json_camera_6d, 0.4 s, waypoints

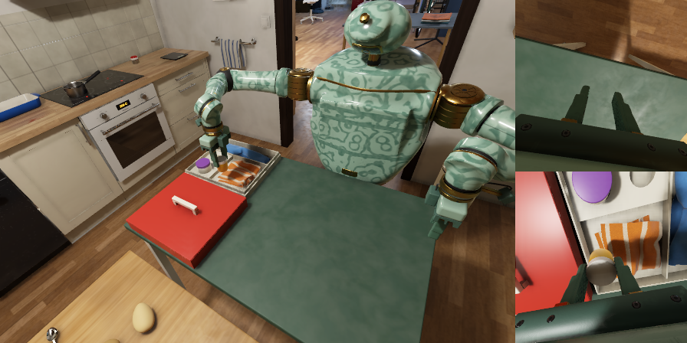R -138 -42 947, 9 77 63, 52 -57 63, 41. L 436 137 625, 9 76 65, -53 59 -61, 37. Base. Camera 681, -10 -76 -64
{"right": {"position": [-0.138, -0.042, 0.947], "rotation": [-0.847, -0.270, 0.458, 0.524, -0.573, 0.630], "gripper": 0.041}, "left": {"position": [0.436, 0.137, 0.625], "rotation": [0.842, 0.285, -0.458, -0.531, 0.587, -0.611], "gripper": 0.037}, "base": [0.000, 0.000, 0.000]}

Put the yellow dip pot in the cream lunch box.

{"right": {"position": [-0.181, -0.118, 1.060], "rotation": [-0.848, -0.275, 0.454, 0.523, -0.579, 0.625], "gripper": 0.035}, "left": {"position": [0.436, 0.137, 0.625], "rotation": [0.842, 0.285, -0.459, -0.531, 0.587, -0.611], "gripper": 0.037}, "base": [0.000, 0.000, 0.000]}
